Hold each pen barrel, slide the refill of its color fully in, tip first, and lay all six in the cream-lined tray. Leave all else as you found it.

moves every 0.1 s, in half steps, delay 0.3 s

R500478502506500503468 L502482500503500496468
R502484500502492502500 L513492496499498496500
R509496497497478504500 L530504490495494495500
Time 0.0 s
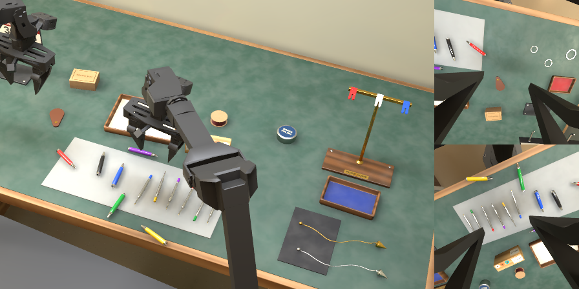C545 R484768506501600499409501541066 L407759546499600499409499541066

R521504497493456505500 L560524477486488496500
R533512499491432509500 L591546464478482497500
R542518503488410512500 L615562451470478497500
R545518507489398517500 L630574443466476497500
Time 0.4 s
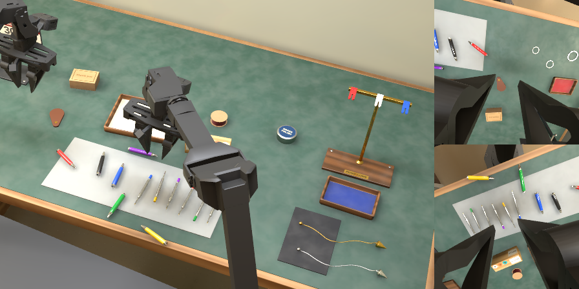C545 R485768506499600498405500530034 L410761545500600497408501538034

R547516509491390521500 L637580440462474498500
R547514511492390523500 L641584437462472500500
R545512511494388525500 L631582439464474500500
R545512509496390528500 L614578445467478501500
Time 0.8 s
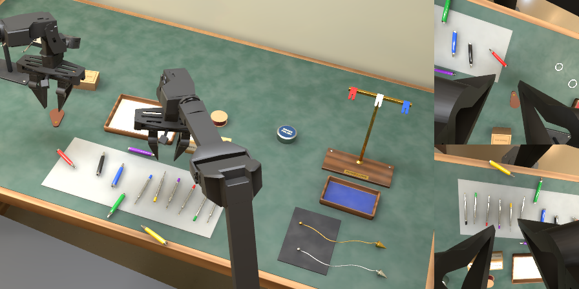C545 R491772506496599489403493476034 L428773537502598480403507524034

R545512507495390532500 L587564459476484498500
R547512507497390534500 L560546477484490498500
R550512506498390536500 L538522490
R552512506500392538500
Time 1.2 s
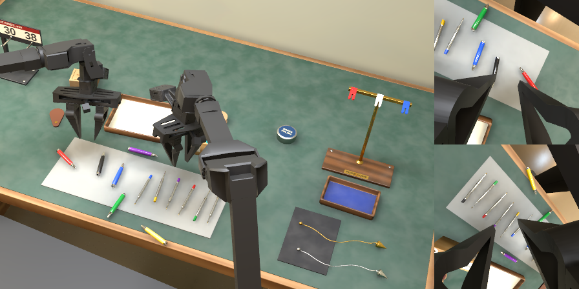C545 R498776506491598480438479424034 L446787529504593463401508509034

R550514506502392541500 L512492498
R550514506501394545500
R547516507503394547500
R545514507504396549500
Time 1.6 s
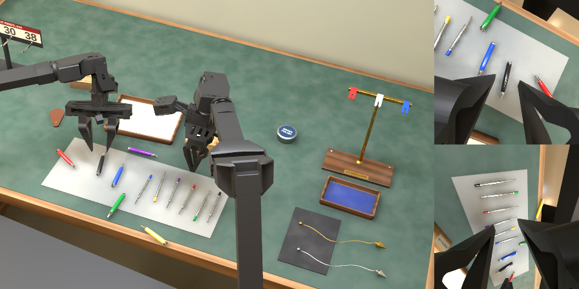C545 R506780506487595470500470405034 L450792528505591460401509507034

R545514507506398552500
R543514507506398554500
R543516509506406552500
R539520510507420548500
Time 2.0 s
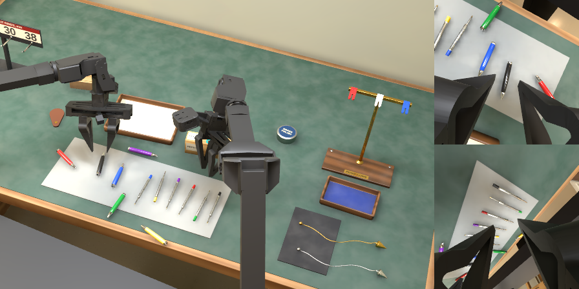C545 R513784507483591461561479424034 L450792528505591460401509507034

R531526507505442535500
R524528504505464523500
R514522502502480510500
R508510503
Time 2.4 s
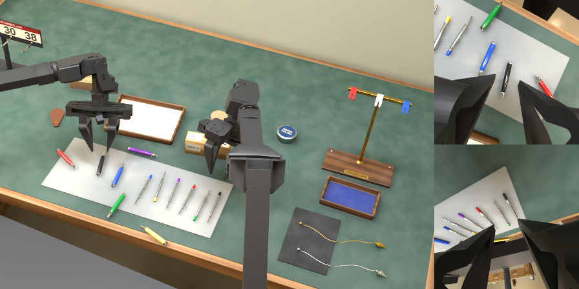C545 R519789507479586454592501461034 L450792528505591460401509507034

hold
R503496507
hold
R501492506504500501486 L507486497501500496492
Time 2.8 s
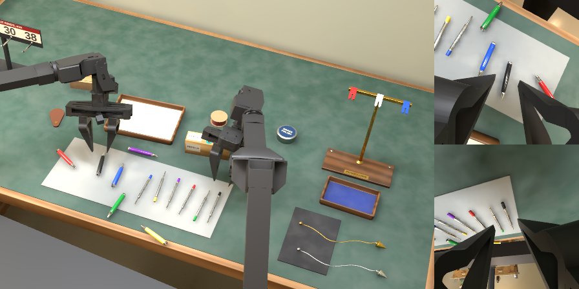C545 R521792507480585451595505469034 L450792528505591460401509507034

R499494508504500499500 L505494497498500498500
R494498511505498495500 L501506496
R492510513504496490500 L499522496
R490526513502492484500 L501538496498500498500
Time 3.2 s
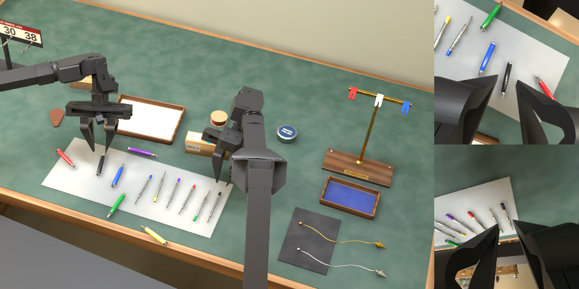C545 R521793507480585451595505469020 L450792528505591460401509507026

R492536511502492484500 L505538497
R495538509502494486500 L506538499
R497532508 L506534499
R499524504501498496500 L506524499
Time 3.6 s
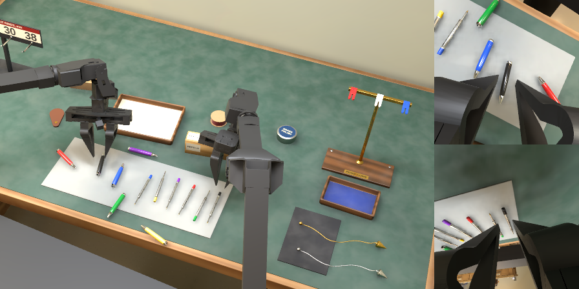C545 R520797507487586450596499472020 L450798527505591459401509507026

R502514502 L504512499
R502506500 L504502499
R502502502 L506492501501500496500
R501496504504500501480 L508482501501500494474
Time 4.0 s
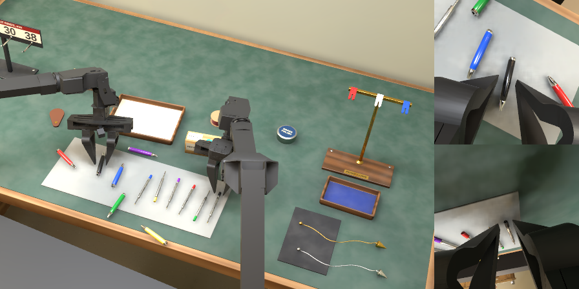C545 R520802507490586449596495474020 L450803528505591458401509506026

R501492506 L508478503503500492500
R503492505504500499500
hold
hold
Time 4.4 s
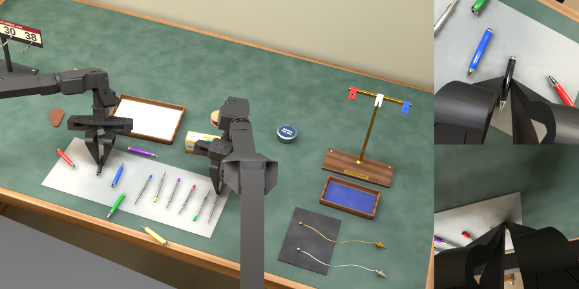C545 R520802507490586450596496474004 L450803528506591458401509506009

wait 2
R499478508506500499500 L509460505503500492500
R493456509508500499500 L513434510505500491500
R491434507508506501500 L518410513506498485500
R490414500508512501500 L526388516504498476500
R484400498509528505500 L549370524503494458500
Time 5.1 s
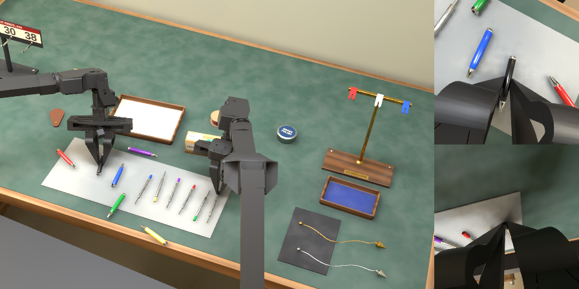C545 R520802507490586450596496474004 L450803528506591459401510506009

R479402495513550508500 L578360532502492436500
R471414491510574512500 L605364541501488417500
R464428486510592514500 L626372546503484405500
R456436485504604515500 L633396543501480403500
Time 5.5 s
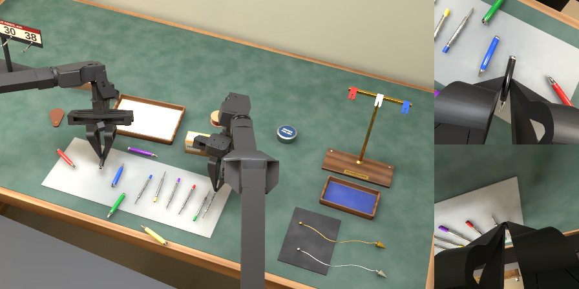C545 R517796505483585451592497462004 L455795529518589458402522504009

R452440484498612516500 L630430536502478407500
R450442484489618517500 L618448524502478419500
R452444484483620518500 L601458512502480436500
R454446485477620519500 L576476496501484458500
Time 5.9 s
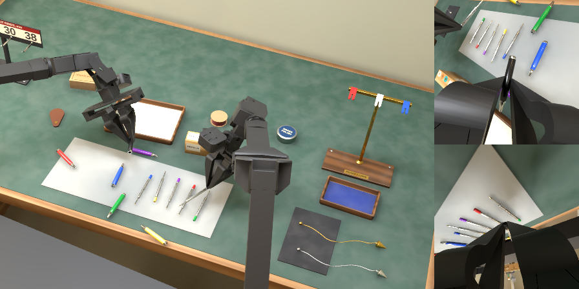C545 R511792502455583465560499420004 L473786535559570460423564498009

R456448485473620518500 L553482482
R456448485469618519500 L536478479500496486500
R454448485466616521500
R454450485464614523500
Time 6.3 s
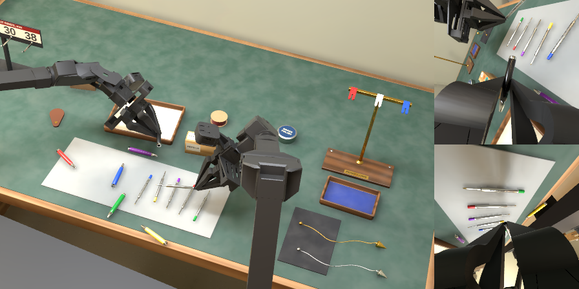C545 R503789498434575490499485401004 L486783536579552467443582493009

R454452481464610523500
R456456481462606524500
R458458481464602525500
R461462490468590525500
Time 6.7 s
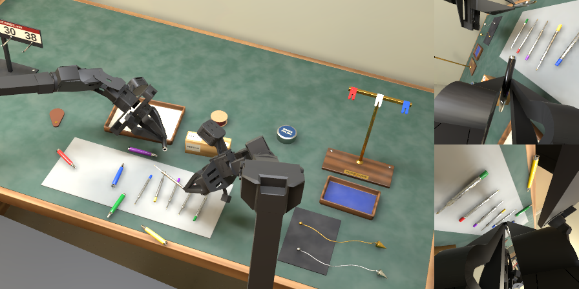C545 R497786494429568517445461426004 L488784534580551467444582492009

R463464502475574520500
R470474522483552516500
R479484541493530509500
R487488547499514504500
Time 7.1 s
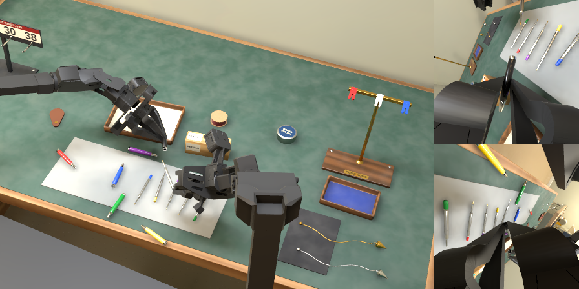C545 R491784492435566537424441473004 L488784534580551467444582492009

R489490545502504502500
R491494533
hold
R496490516
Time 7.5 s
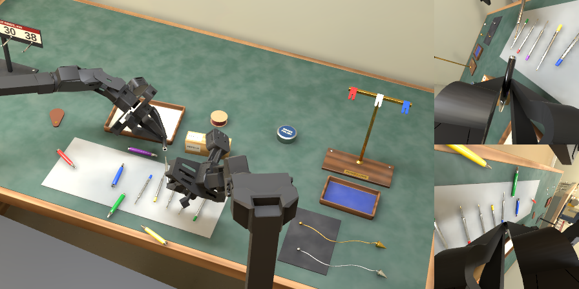C545 R488783497438566542424437486004 L488784534580551467444582492009

hold
hold
R498488512504502503500 L509472495
R504486513504504503500 L510466487499500494500
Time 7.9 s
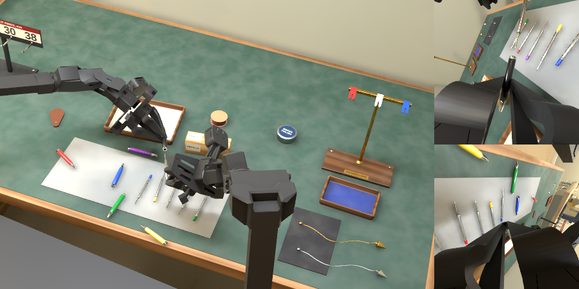C545 R488784499438566541424437486004 L488784534580551467444582492009

R506486515504506501500 L509462483
R506486513
R504486513504504501500
hold
hold
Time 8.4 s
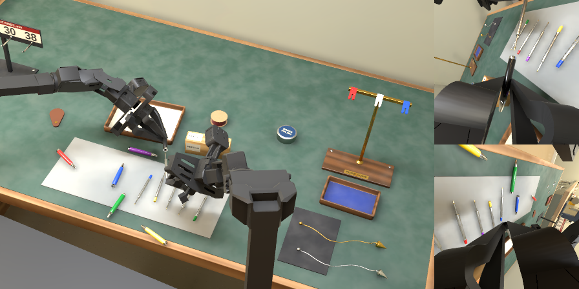C545 R488784499438566542424437487004 L488784533579551466444582491009

R499486508506500499500 L503454509
R497486508507496497500 L499454522504498490500
R495486505 L496456528
R495486505507496497500 L496456526
hold
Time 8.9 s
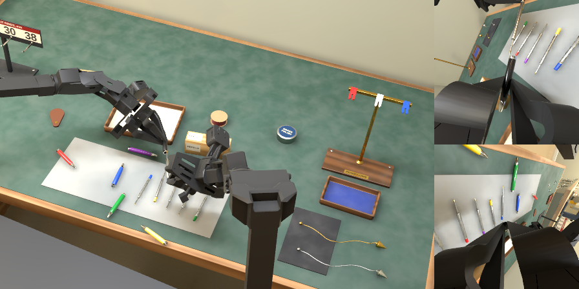C545 R488784499439566543423437487004 L488784532579551466444582491009

hold
R497484506506500503500 L503450505
R498486490502500512500 L496434510504500490500
R498488473498500528500 L494416513506500489500
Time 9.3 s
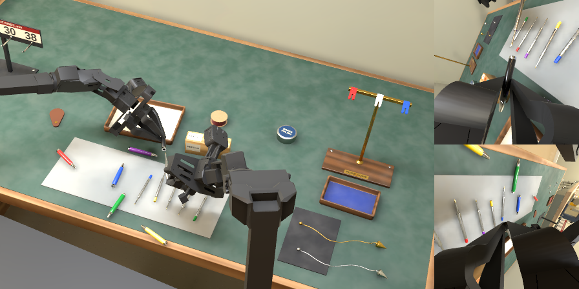C545 R488784499439567542423438486004 L487785535580550467444583491009

R498494463494500541500 L494410511
R497496469495502548500 L503406505
R490496496496502540500 L511432496506500489500
R486492524500502528500 L516462490503500492500
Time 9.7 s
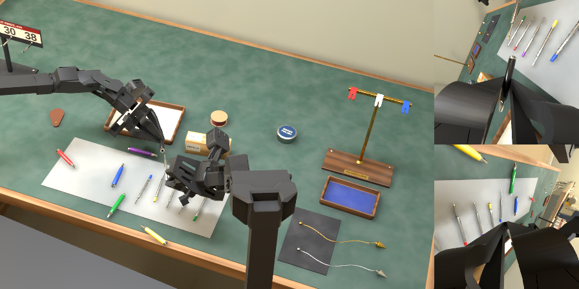C545 R487783496432561541430431486004 L486786536579551467444582491009

R489492535500502514500 L516470490
R494490538
R496492528
R497492520504500501500 L510474500501498494500
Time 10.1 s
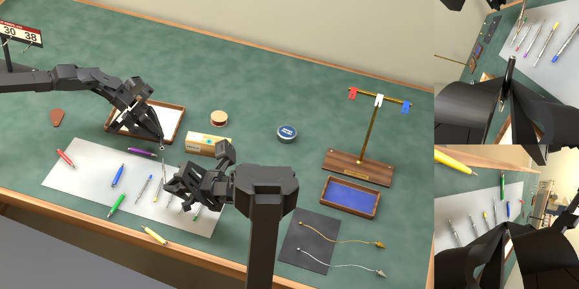C545 R486784496423549540442419488004 L486784535580551467444583492009

hold
hold
R498486510 L509468491499502494500
R498484512506502501500 L510462485
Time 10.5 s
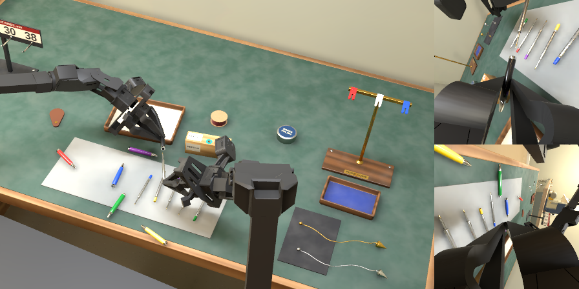C545 R486784499423549541443419489004 L487784535580550468445583492009

L510460485
L510462487
R499484508
hold
L506462499
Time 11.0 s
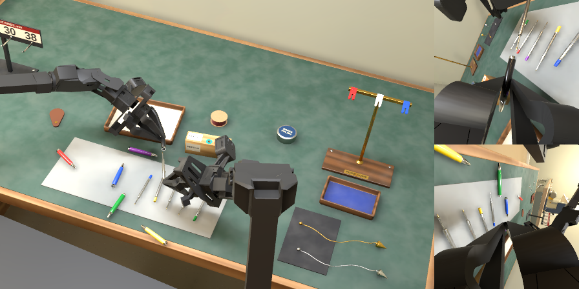C545 R486784499423549541443419489004 L487783533580550467445583491009

R497484504506498501500 L500464510503502494500
R494484501506496501500 L495466519
L494466523505500495500
R494486501504496501500
hold
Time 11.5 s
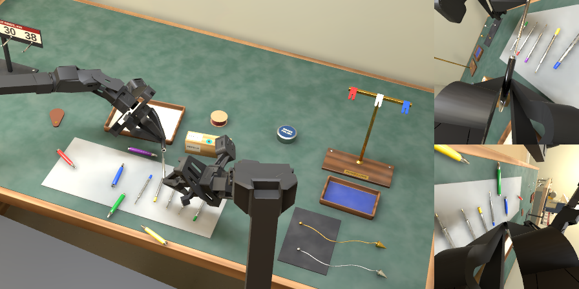C545 R486784499423548541443419488004 L486783533580550466444583491009

hold
R488478498508500489500 L490446515503500492500
R477472494510500477500 L474428524504500490500
R457464501513502466500 L453418541504498488500
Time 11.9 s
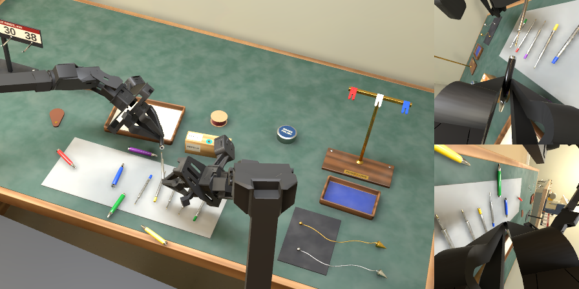C545 R485784499423549540443419488004 L486784535580551467444583492009

R441454515518502460500 L445404552
R444468534515500466500 L453408543506496485500
R456480550512500476500 L466428525
R472482552 L484460500503498492500
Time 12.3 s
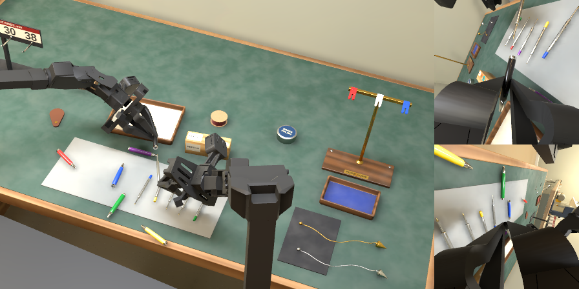C545 R481785497431560541431429488004 L480784539579551467443582492009

R485490542505498495500 L497484483503498496500
L503482482503500496500
R495490519 L506470485503500494500
hold
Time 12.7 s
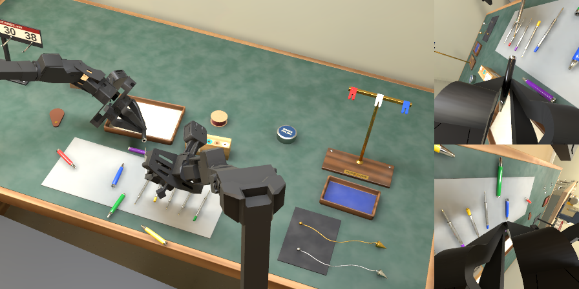C545 R476784503438565543424437485004 L474786541579551467443582491009

L508458499
hold
R498486510 L510452502
R499486506502502502500 L512442502504500488500
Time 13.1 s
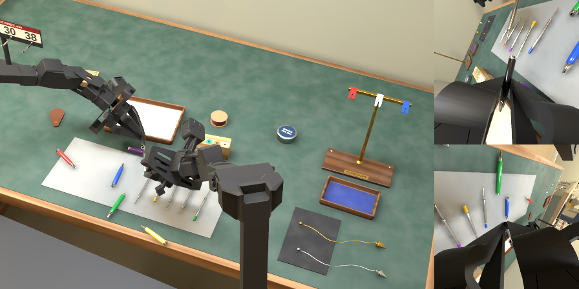C545 R475784504438566543423438485004 L474788539579552467442581491009

R499484504 L516432500504500486500
R500484502500502502500 L519426497502500484500
R500486500498502502500 L521424493500502484500
R500486500498502502500 L521424493501502482500
R500484500500502502500 L519426493
hold
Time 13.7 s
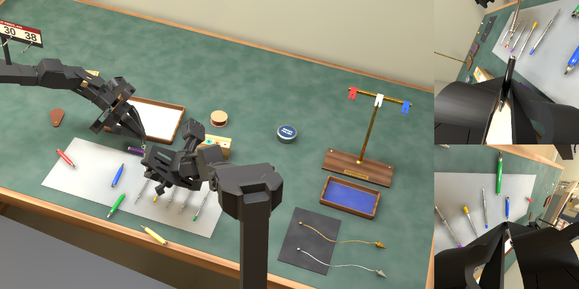C545 R475785504438566542423437487004 L475787538580550467444582489009

R499482504502500502500
hold
L512438500504500488500
hold
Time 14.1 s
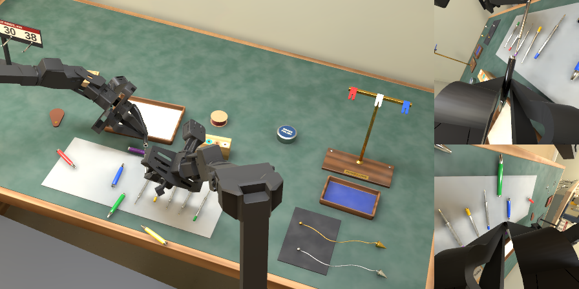C545 R476785504438567541423437489004 L476785538581548466446583489009

hold
R497480506506498501500 L506444513
R497482506508498499500 L500446526505498491500
R495482505 L500446528
R495482505506498499500 L500448524
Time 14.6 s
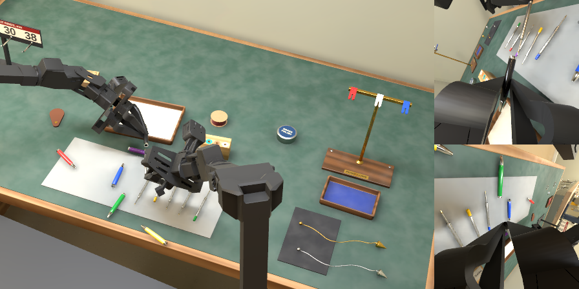C545 R476785503438567541423437489004 L476785538581548466446583488009

hold
hold
R500470490506500513500 L506450511504500501500
R501462478506500527500 L504452515504502511500
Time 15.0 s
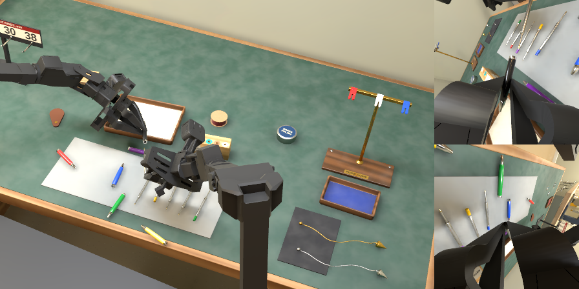C545 R475785503439568541423438487004 L475785540581548467446583488009

R503470470502500541500 L500454516504504525500
R501474478501502547500 L496464514505504535500
R499476506504504541500 L497480504504504537500
R495484530504506529500 L505490493506504529500
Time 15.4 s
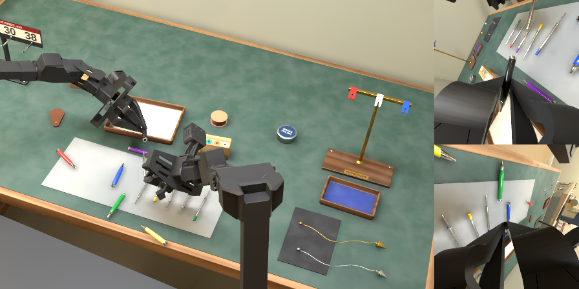C545 R475785500432562540429431487004 L475782541578553466441579488009

R496494538 L511496481503504517500
R498492540 L514500476501502506500
R499490532 L511496481
hold
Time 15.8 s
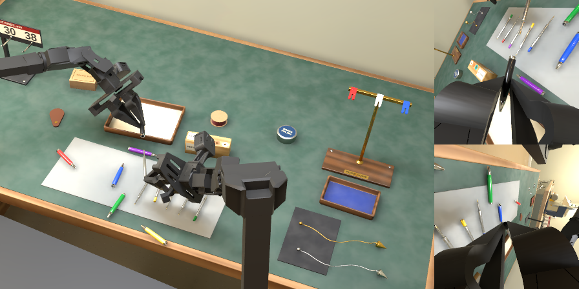C545 R475784501423549541442420488004 L474782541566567466426567489009

hold
hold
R496482510 L507478495
R496480510506500503500 L509470491503500494500
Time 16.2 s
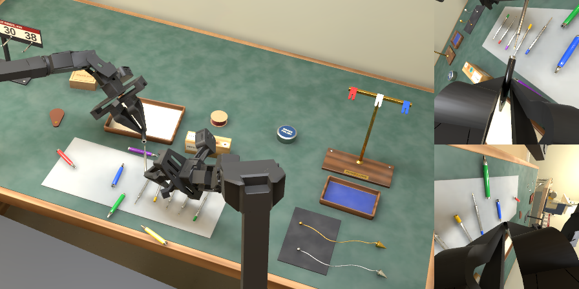C545 R475784504423549542442419488004 L475784539565568465425566489009

L511468492
R496478510
hold
R496480510
hold
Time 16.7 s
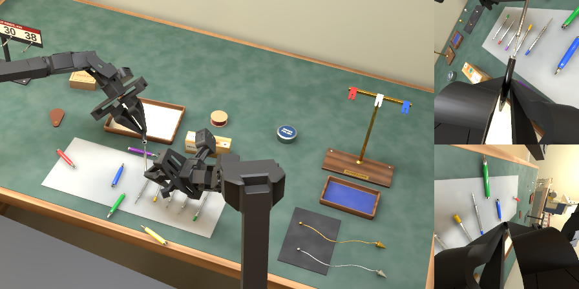C545 R475784504423548542443419488004 L476784538565568465425566489009

L507468497501500494500
R496478512506500501500 L505468495501502494500
R498478512 L507468493
R500478512504502503500 L508466489
R502478512504504503500 L511466481
R502476514 L512466476501502494500
R504476515506506503500 L513464472501504494500
L515462472
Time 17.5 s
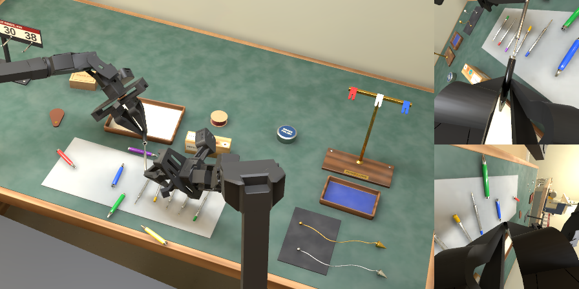C545 R475784504423548542443419489004 L476784537564568465425566490009

R504476515506506503500 L513460470501504492500
R504478513 L511460471499504494500
R504478511 L508458477
L508454485501504492500
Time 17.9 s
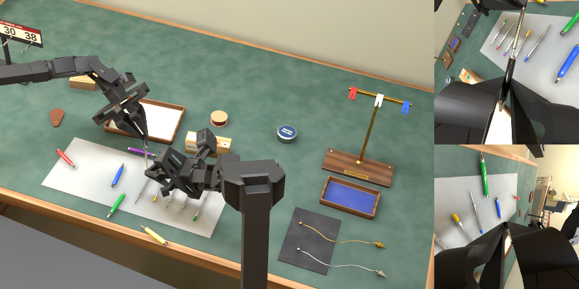C545 R475784505424548544443418490005 L477785533563568463425565491009

hold
hold
R500478512504502503500 L511450496500500490500
R500480514504504503500 L514446502500496490500
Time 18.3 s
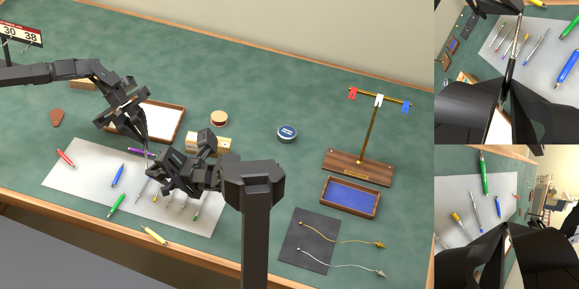C545 R475784505424548544443418491005 L477785532563568462424565490009

R502480514504504501500
R504482513 L512448500500498490500
R502484512507502497500 L514450498504502488500
R498484510509500497500 L516454499508502487500
hold
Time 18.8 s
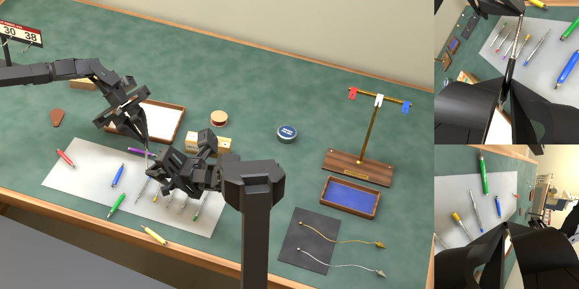C545 R476784506425548544443418492004 L477785532564567462425565489009

hold
R499478508506500503500 L509456491501500492500
R498474510503502507500 L508456485497500495500
L509454483
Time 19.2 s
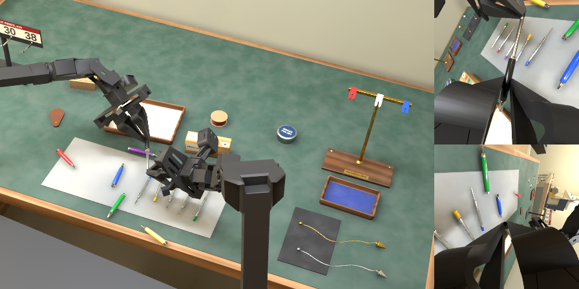C545 R476784506425549545442419491004 L478784532565567463426566490009

R498474510503502507500
L507454491
R500476510
hold
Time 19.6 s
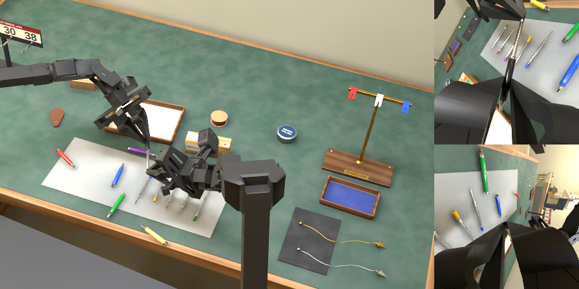C545 R476784506425548545443418492004 L478784531564567462425565489009

hold
R499478508 L509456491503502492500
R499480508504502503500 L512456486
R502480510504504503500 L516454472504504490500
R506480513504506503500 L518452462502506490500
R508480515502508502500 L522452453
R508480515502508502500 L522452449500506490500
